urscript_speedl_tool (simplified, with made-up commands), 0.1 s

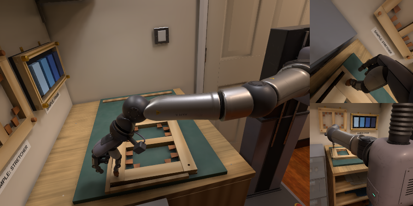R -161 380 341, -3 100 -1, -99 -3 -16, 16, tips 14 20 104, 13 60 105, 5 36 62, -8 34 55. Base. Camera 449, -4 46 88, 100 8 0

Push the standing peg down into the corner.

speedl(in_tool([0.000, 0.000, 0.000, 0.00, 0.00, 0.00]), a=5)
rq_move(199)
set_thumb([0.000, 0.000, 0.000])
set_index([0.000, 0.000, 0.000])
set_middle([0.000, 0.000, 0.000])
set_ring([0.000, 0.000, 0.000])
set_base([0.000, 0.000, 0.00])
